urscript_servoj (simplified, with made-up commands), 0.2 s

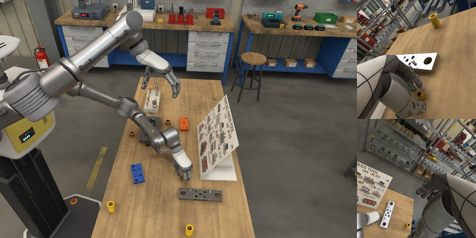R joints 121 22 -68 51 -100 92 -126, 659 130 573, 0 0 -100, 100 0 0, 104, tips 9 -10 133, 25 112 135, 7 113 135, -11 113 131. L joints 42 35 -44 84 45 -57 14, 746 189 25, 0 0 -100, -87 50 0, 29, tips 15 -28 134, 26 -73 136, 7 -73 135, -11 -44 71. Torso joints 834. Base. Camera 920 -565 1031, -20 75 -63, 96 29 3
right: servoj([2.1075, 0.3911, -1.1837, 0.8816, -1.7415, 1.6074, -2.2070])
right: rq_move(0)
right: set_thumb([0.009, -0.010, 0.133])
right: set_index([0.025, 0.112, 0.135])
right: set_middle([0.007, 0.113, 0.135])
right: set_ring([-0.011, 0.113, 0.131])
left: servoj([0.7280, 0.6094, -0.7597, 1.4575, 0.7798, -0.9884, 0.2434])
left: rq_move(184)
left: set_thumb([0.015, -0.028, 0.134])
left: set_index([0.026, -0.073, 0.136])
left: set_middle([0.007, -0.073, 0.135])
left: set_ring([-0.011, -0.044, 0.071])
set_torso([0.834])
set_base([0.000, 0.000, 0.0000])

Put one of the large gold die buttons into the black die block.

left: rq_move(202)
left: set_thumb([0.016, -0.032, 0.134])
left: set_index([0.026, -0.068, 0.136])
left: set_middle([0.007, -0.069, 0.135])
set_base([0.000, 0.000, 0.0001])
